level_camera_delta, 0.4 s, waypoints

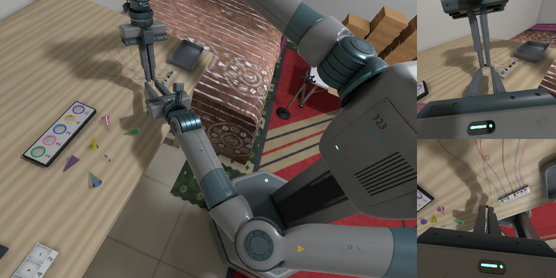R -80 583 586, 17 94 -30, 88 0 48, 7. L -71 605 570, -45 34 82, 88 0 48, 24. Camera 651, 18 84 52, 98 -21 0

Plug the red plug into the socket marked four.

R511498515490521499497 L513491479500500500499
